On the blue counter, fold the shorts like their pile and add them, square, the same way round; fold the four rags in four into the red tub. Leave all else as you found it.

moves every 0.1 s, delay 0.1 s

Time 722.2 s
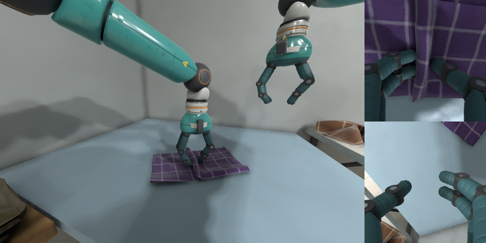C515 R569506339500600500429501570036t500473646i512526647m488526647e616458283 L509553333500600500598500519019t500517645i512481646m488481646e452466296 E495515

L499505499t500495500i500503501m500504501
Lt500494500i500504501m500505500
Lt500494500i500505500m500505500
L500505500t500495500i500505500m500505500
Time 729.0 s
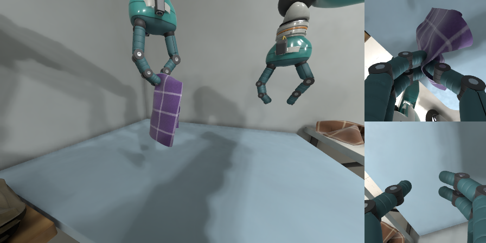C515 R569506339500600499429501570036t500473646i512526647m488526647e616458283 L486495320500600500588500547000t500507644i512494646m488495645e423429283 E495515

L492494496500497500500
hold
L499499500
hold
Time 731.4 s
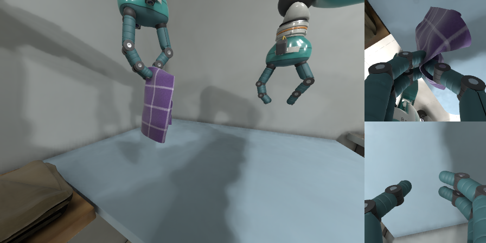C515 R565507338500600499428501569036t500473646i512526647m488526647e614459283 L479493316500600500586500551000t500507644i512494646m488495645e416428278 E495515

B500500574
B500500574
B500500574
B500500570
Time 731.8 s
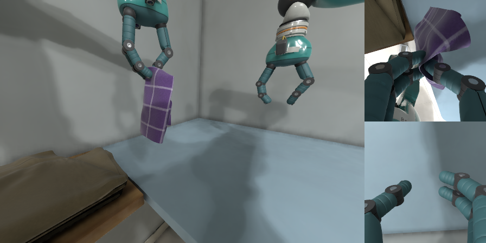C514 R558502344500600499425501566036t500473646i512526647m488526647e606454294 L473488319500600500584500555000t500507644i512494646m488495645e410423275 E495515

B500500564
B500500557
B500500548
B500500537
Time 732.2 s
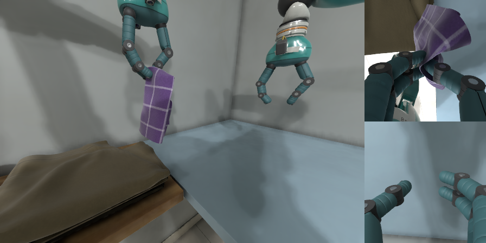C515 R568505338500600499428501569036t500473646i512526647m488526647e617457282 L483492316500600500586500551000t500507644i512494646m488495645e420426277 E495515

B500500525
B500500512
hold
hold
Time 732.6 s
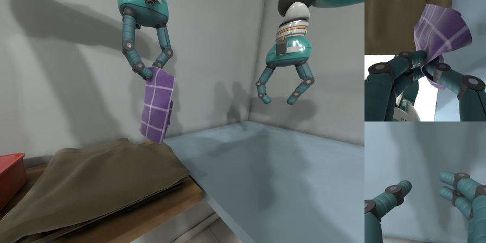C515 R568507337500600499429501570036t500473646i512526647m488526647e616459280 L482493316500600500587500550000t500507644i512494646m488495645e418427278 E495515

B500500500
E501501
E514505
E542512
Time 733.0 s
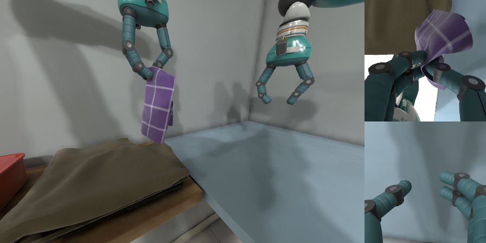C515 R568507336500600499429501570036t500473646i512526647m488526647e616459280 L482493316500600500587500550000t500507644i512494646m488495645e418427278 E495515

E574521
E599528
E607530
E595527
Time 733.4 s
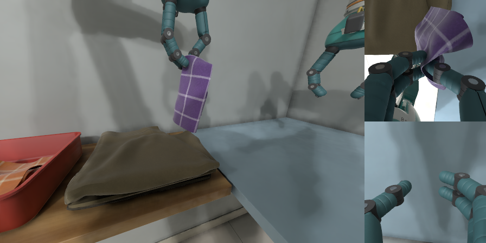C518 R585503322500600499445501584036t500473646i512526647m488526647e619455257 L496489320500600500595500530000t500507644i512494646m488495645e426424297 E510519

E565519
hold
hold
hold
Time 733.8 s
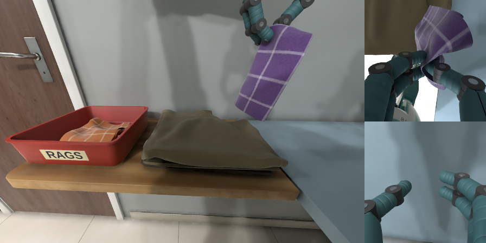C525 R620501287500600499480501598036t500473646i512526647m488526647e628453213 L537487318500600500600500493000t500507644i512494646m488495645e463422322 E529525

hold
hold
hold
hold
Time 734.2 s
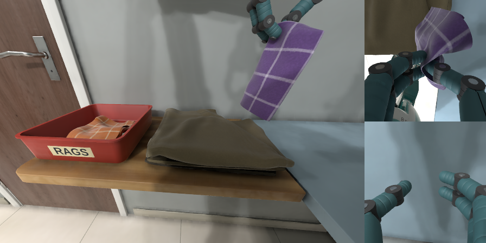C525 R622501284500600499483501599036t500473646i512526647m488526647e628453210 L540487317500600500600500490000t500507644i512494646m488495645e466422323 E530525

hold
hold
hold
hold
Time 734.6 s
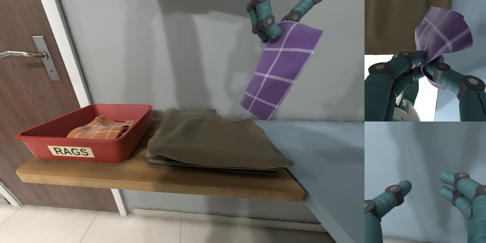C525 R622501283500600499483501599036t500473646i512526647m488526647e628453210 L540487317500600500600500490000t500507644i512494646m488495645e466422323 E530525

L499500500
L494500502
L488499504
L481498506500499500500
L476498507
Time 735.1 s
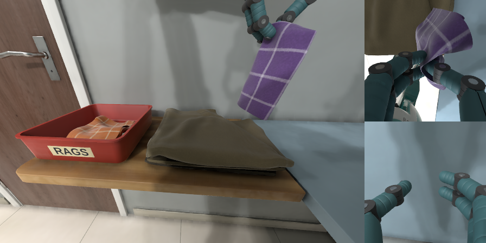C525 R622501283500600499483501599036t500473646i512526647m488526647e628453210 L537487318500600500600500490000t500507644i512494646m488495645e463422323 E530525

L473498508500499500500
L473498508
L474498508500499500500
L474498509
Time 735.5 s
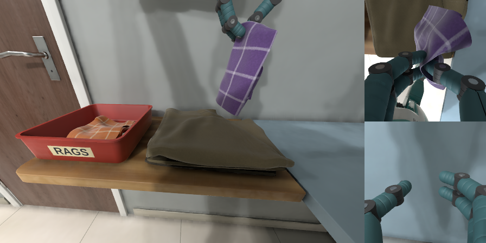C525 R622501283500600499483500599036t500473646i512526647m488526647e628453210 L526486321500600500600500492000t500507644i512494646m488495645e452422325 E530525

L473498509e474500499
L473498508500499500500e474499497
L474498507
L474498507500499501500
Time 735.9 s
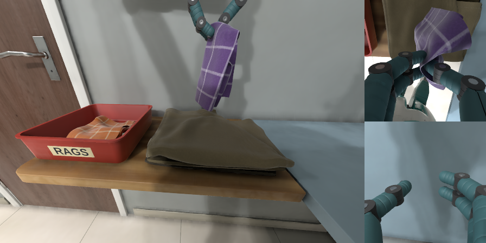C525 R622501283500600499483500599036t500473646i512526647m488526647e628453210 L514485325500600500600500493000t500507644i512494646m488495645e439422325 E530525

L474499507
L473501507
L472502506
L473501505
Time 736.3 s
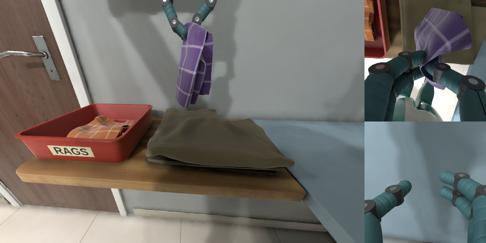C525 R622501284500600499483500599036t500473646i512526647m488526647e628453210 L502485328500600500600500494000t500507644i512494646m488495645e428424324 E530525

L473501505500499500500
L473501506e474504491
L473501506
L473501505
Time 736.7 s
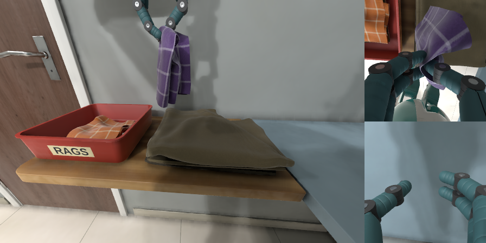C525 R622501284500600499483500599036t500473646i512526647m488526647e628453210 L490486330500600500600500495000t500507644i512494646m488495645e416427321 E530525

L473502505
L473501505
L473501505
L473501506
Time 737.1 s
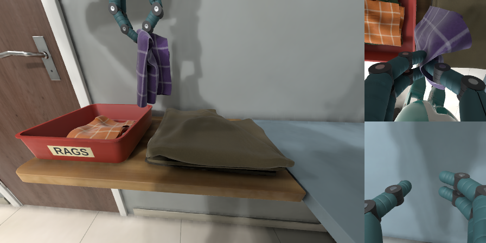C525 R622501284500600499483501599036t500473646i512526647m488526647e628453210 L478486332500600500600500495000t500507644i512494646m488495645e405431316 E530525

L473502506
L473502505500499500500
L473501505
L473501505
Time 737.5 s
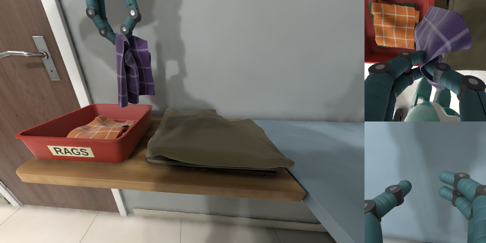C525 R622501284500600499483500599036t500473646i512526647m488526647e628453210 L466487335500600500600500495000t500507644i512494646m488495645e395435311 E530525

L473504504501500501500
L473507503501500502500
L474509503
L474509503500500501500
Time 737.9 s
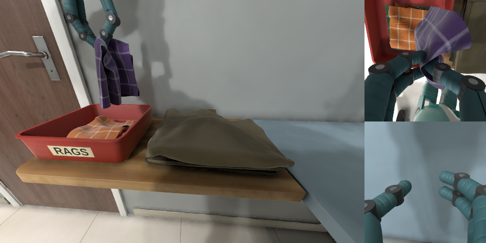C525 R622501283500600499483500599036t500473646i512526647m488526647e628453210 L454489337499600500600501495000t500507644i512494646m488495645e387439304 E530525

L474509502500500502500
L474510501
L475510502500500502500
L475510502e489510486
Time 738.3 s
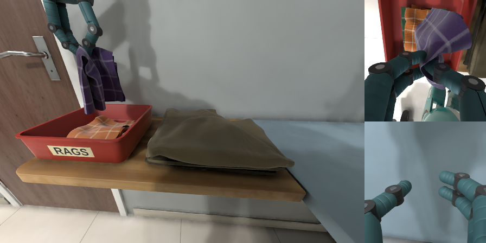C525 R622501283500600499483500599036t500473646i512526647m488526647e628453210 L442493337498600500600502495000t500507644i512494646m488495645e381443297 E530525

L474509502e489512485
L475509502500500501500e490511486
L480507501500500502500e493506489
L486505501
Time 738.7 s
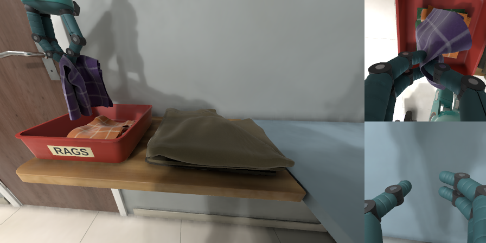C525 R622501283500600499483500599036t500473646i512526647m488526647e628453210 L431497338496600500600504495000t500507644i512494646m488495645e376447291 E530525

L493503501
hold
hold
hold
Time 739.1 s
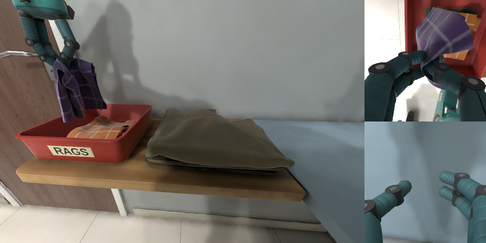C525 R622501283500600499483501599036t500473646i512526647m488526647e628453210 L427499339495600500600505495000t500507644i512494646m488495645e375448289 E530525

hold
hold
hold
hold
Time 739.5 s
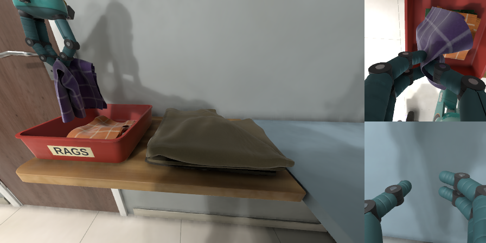C525 R622501283500600499483501599036t500473646i512526647m488526647e628453210 L427499339495600500600505495000t500507644i512494646m488495645e375448289 E530525

hold
hold
hold
hold
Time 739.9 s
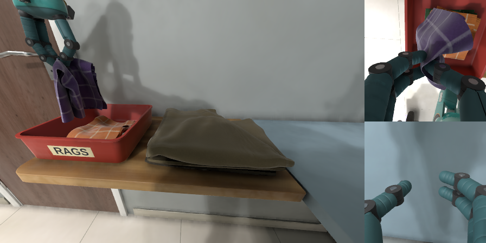C525 R622501283500600499483501599036t500473646i512526647m488526647e628453210 L427499339495600500600505495000t500507644i512494646m488495645e375448289 E530525

hold
hold
hold
hold
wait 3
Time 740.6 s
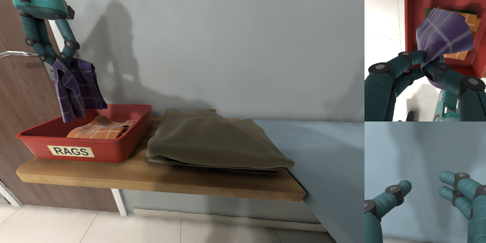C525 R622501283500600499483501599036t500473646i512526647m488526647e628453210 L427499339495600500600505495000t500507644i512494646m488495645e375448289 E530525

hold
hold
hold
hold
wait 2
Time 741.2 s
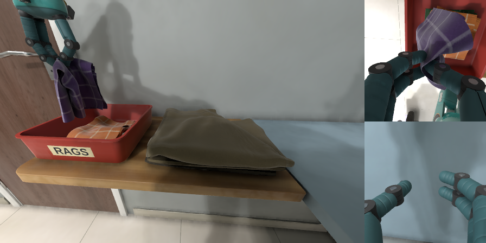C525 R622501283500600499483501599036t500473646i512526647m488526647e628453210 L427499339495600500600505495000t500507644i512494646m488495645e375448289 E530525

hold
L498503500
L497506500500499501500
L496510500501499502500
L495512500501500503500
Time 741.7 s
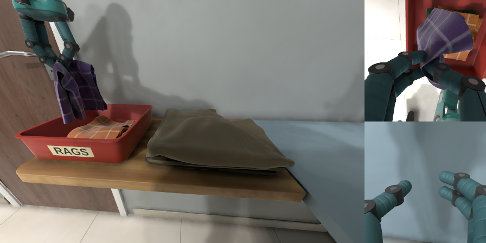C525 R622501283500600499483501599036t500473646i512526647m488526647e628453210 L426500339494600500600506496000t500507644i512494646m488495645e375448288 E530525

L494514500500500504500
L496514500500500504500
L500514501500500506500
L503514500500500508500
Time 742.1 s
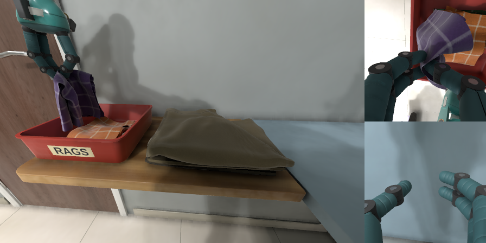C525 R622501284500600499483501599036t500473646i512526647m488526647e628453210 L424506339489599501599511496000t500507644i512494646m488495645e375448288 E530525

L508512500501500507500
L511509499501500505500
L513506499500500503500
L514505500500500502500
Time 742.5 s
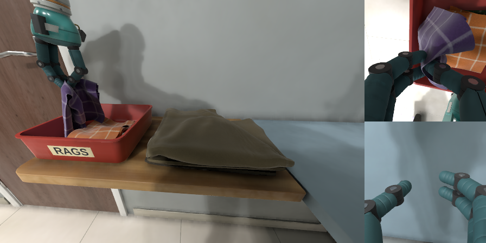C525 R622501283500600499483501599036t500473646i512526647m488526647e628453210 L427511339479598501598521496000t500507644i512494646m488495645e379445295 E530525

L515504500500499502500
L515504499500500502500
L515505499500500502500
L514507499
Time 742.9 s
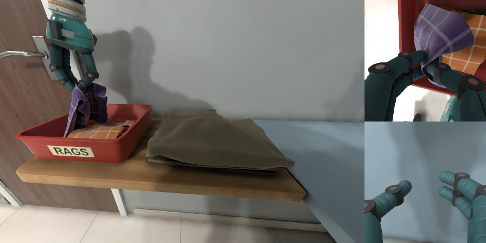C525 R622501284500600499483501599036t500473646i512526647m488526647e628453210 L433513338475597501597525496000t500507644i512494646m488495645e384443301 E530525

L513508500
L512509500
L512509500
L512509499
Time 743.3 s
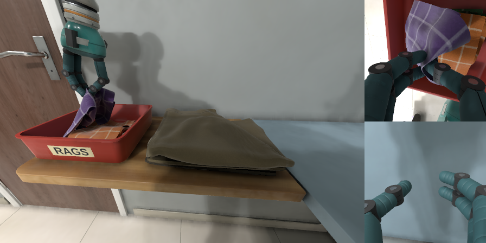C525 R622501284500600499483501599036t500473646i512526647m488526647e628453210 L439517338474597501597526496000t500507644i512494646m488495645e389442307 E530525

L511509499
L511510500
L510511500
L509512500e511497509
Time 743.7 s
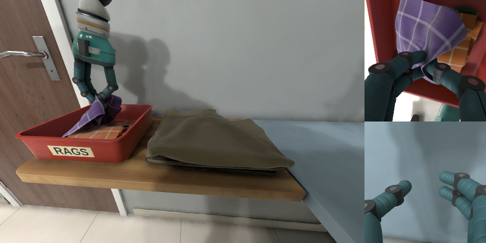C525 R622501283500600499483501599036t500473646i512526647m488526647e628453210 L444521338474597501597526496000t500507644i512494646m488495645e393441311 E530525

L508513500
L508512500
L506513499
L506513500
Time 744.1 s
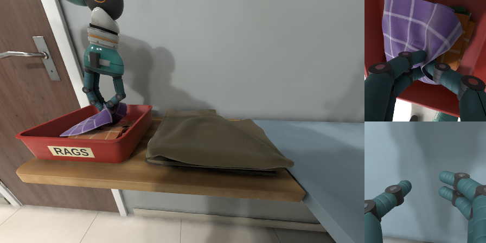C525 R622501283500600499483501599036t500473646i512526647m488526647e628453210 L448527338474597501597526496000t500507644i512494646m488495645e398441315 E530525

L506514500
L505514500
L504511500
L502508500
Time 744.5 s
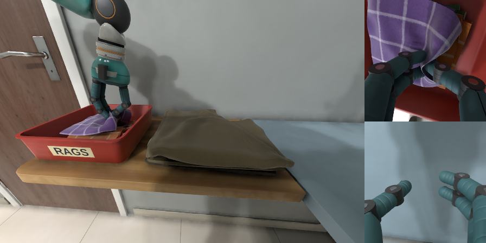C525 R622501283500600499483501599036t500473646i512526647m488526647e628453210 L450533338474597501597526496000t500507644i512494646m488495645e401442319 E530525

L501504500
hold
hold
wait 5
L501502499
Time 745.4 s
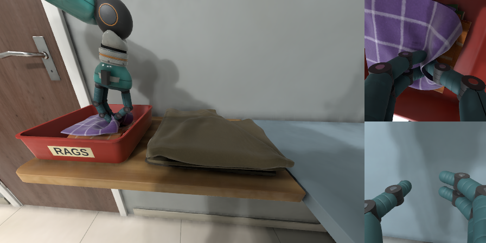C525 R622501283500600499483501599036t500473646i512526647m488526647e628453210 L451535338474597501597526496000t500507644i512494646m488495645e402443320 E530525

L503505499499500499500
L503506499499501499500
L503505500
hold
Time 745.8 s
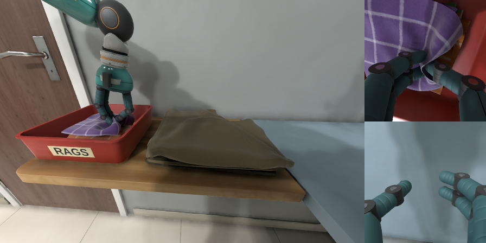C525 R622501283500600499483501599036t500473646i512526647m488526647e628453210 L452536337475597501597525496000t500507644i512494646m488495645e403443320 E530525

hold
L500500500
hold
Lt500477486
L500500500500500499500t500484491i500513493m500511494
L501501500t500500498i500499498m500497499
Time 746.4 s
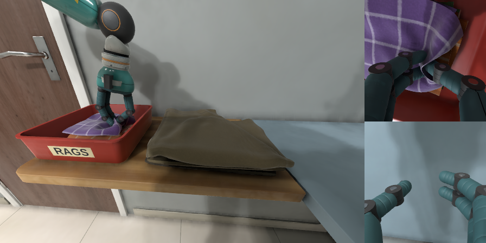C525 R622501283500600499483501599036t500473646i512526647m488526647e628453210 L452537337475597501597525495000t500507644i512494646m488495645e404443321 E530525

L501501500500500499500t500512501i500488500m500487501
L501501500500500499500t500514502i500487500m500485501
L501501500500500499500t500513503i500487501m500487502
L501501500500500499500t500505502i500494501m500494501
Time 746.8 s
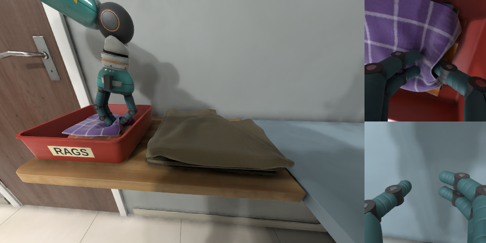C525 R622501283500600499483501599036t500473646i512526647m488526647e628453210 L453538337477597501597523495017t500518645i512484646m488484646e403444320 E530525

L501501500500500499500i500499500m500499500
L501501500500500499500t500499500i500501500
L501501500500500499500i500501500
L501501500500500499500
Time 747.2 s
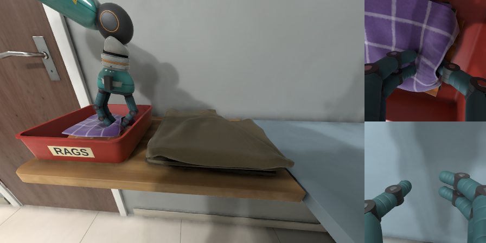C525 R622501283500600499483501599036t500473646i512526647m488526647e628453210 L453538337479598501598521495023t500520646i512481646m488481646e403444320 E530525

hold
hold
hold
L502500500500500496500
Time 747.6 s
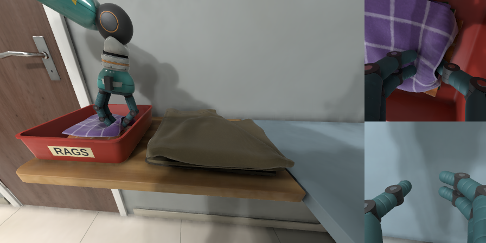C525 R622501283500600499483501599036t500473646i512526647m488526647e628453210 L453538337479598501598521495022t500520646i512481646m488481646e403444320 E530525

L505500500500500492500
L507500500500500488500
L509500500500500484500
L509501499499500483500
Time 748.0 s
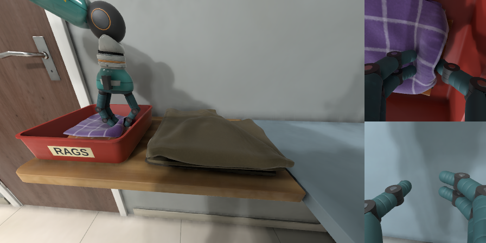C525 R622501283500600499483501599036t500473646i512526647m488526647e628453210 L456538337493600501600507495022t500520646i512481646m488481646e399444317 E530525

L509500499499500484500
L507494500500500488500
L505489501500500492500
L503486500
